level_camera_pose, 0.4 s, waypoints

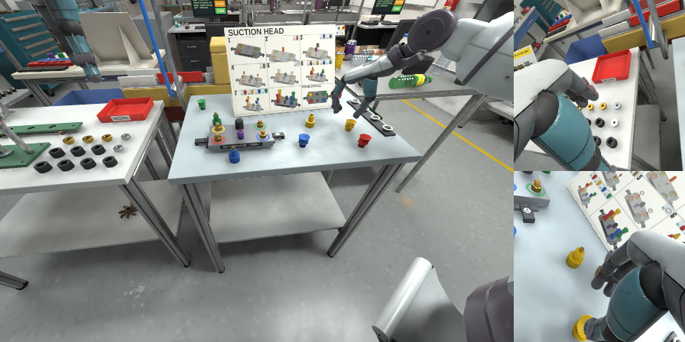R 305 302 594, -1 100 0, -76 0 65, 43, tips 21 26 153, 34 89 155, 9 90 155. L -333 110 409, 0 100 0, 62 0 -78, 119, tips 22 14 152, 30 -130 154, 6 -130 154. Base. Camera 375, 0 71 71, 100 0 0
R576575399499600500424500565043t500500500i500500500m500500500 L417527352500600500562500422119t500500500i500500500m500500500 B500500500

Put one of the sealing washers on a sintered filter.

R608579409500600500424500565043t500499500
